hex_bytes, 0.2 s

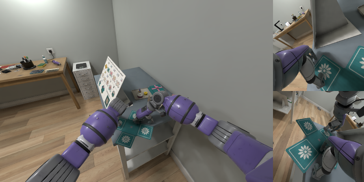R 45 541 380, 12 99 1, -99 12 2, 32, tips 15 14 109, 16 79 109, 6 44 74, -10 40 66. L -139 541 390, 9 99 -8, 75 -12 -65, 33, tips 16 -14 110, 15 -80 110, 6 -44 74, -10 -40 66. Base. Camera 544, 0 60 80, 100 0 0

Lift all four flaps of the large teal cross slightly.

8087FD809800800800A6C80080080080080080080080080080080080082484480A800800800A71800800800800800800800800800800800800800800800
